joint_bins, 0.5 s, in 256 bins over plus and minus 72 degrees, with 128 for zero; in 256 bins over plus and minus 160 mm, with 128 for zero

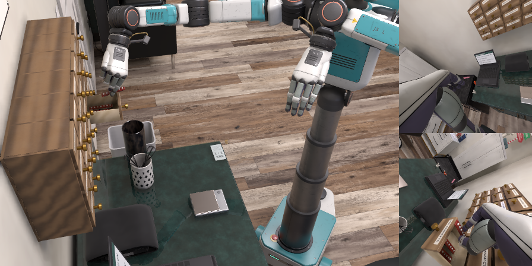R joints 68 67 -46 66 88 -67 -61, 596 -539 443, 30 -30 -90, 71 71 0, 0, tips 14 37 122, 16 62 122, 7 32 70, -8 29 64, -17 31 56. L joints 108 27 -82 115 75 -96 86, 452 -2 536, 0 0 -100, -100 0 0, 93, tips 15 10 122, 21 -103 119, 4 -105 123, -13 -106 119, -28 -101 98. Torso joints 671. Camera 1315 235 1178, -63 -40 -67, -53 85 0

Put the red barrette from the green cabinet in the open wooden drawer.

129 123 127 117 124 132 124 0 128 128 128 128 128 128 128 128 128 128 128 128 128 128 128 128 128 128 128 128 128 128 255 128 128 128 128 128 128 128 128 128 128 128 128 128 128 128 128
